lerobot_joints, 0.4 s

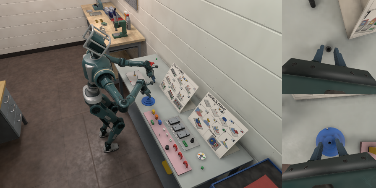R joints 40 77 -46 128 -115 72 36, 416 -303 78, 40 9 -91, 23 -97 0, 42. L joints 58 0 -54 67 -145 82 23, 594 -47 37, 38 -19 -91, -46 -89 -1, 33. Torso joints 391. Base. Camera -117 -1519 1270, 26 70 -66, 93 -36 -1
{"right_j1.pos": 40.1, "right_j2.pos": 76.9, "right_j3.pos": -46.0, "right_j4.pos": 128.1, "right_j5.pos": -114.8, "right_j6.pos": 72.4, "right_j7.pos": 35.6, "right_grip.pos": 38, "left_j1.pos": 58.3, "left_j2.pos": -0.3, "left_j3.pos": -54.5, "left_j4.pos": 67.2, "left_j5.pos": -144.6, "left_j6.pos": 82.0, "left_j7.pos": 23.3, "left_grip.pos": 30, "t1.pos": 391.2, "forward.pos": 0.0, "left.pos": 0.0, "turn_left.pos": 0.0}

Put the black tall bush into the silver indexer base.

{"right_j1.pos": 40.1, "right_j2.pos": 76.9, "right_j3.pos": -46.0, "right_j4.pos": 128.2, "right_j5.pos": -114.8, "right_j6.pos": 72.4, "right_j7.pos": 35.6, "right_grip.pos": 38, "left_j1.pos": 57.1, "left_j2.pos": -0.5, "left_j3.pos": -55.3, "left_j4.pos": 65.5, "left_j5.pos": -145.2, "left_j6.pos": 79.4, "left_j7.pos": 23.0, "left_grip.pos": 26, "t1.pos": 391.1, "forward.pos": 0.1, "left.pos": 0.1, "turn_left.pos": 0.0}
